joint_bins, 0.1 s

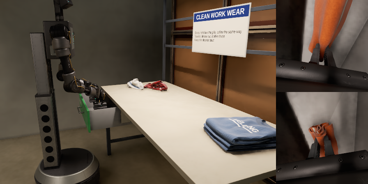R joints 5 1 -45 70 -16 -73 -40, 320 -36 666, 0 0 -100, -99 -17 0, 13. L joints -15 -2 -13 87 17 -72 -85, 282 189 666, -1 0 -100, -99 -17 1, 13. Torso joints 884. Base. Camera 295 -1889 1340, 19 95 -24, 98 -19 -1

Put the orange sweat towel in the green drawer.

128 128 127 126 129 131 128 16 128 127 129 125 127 131 128 16 128 128 128 128
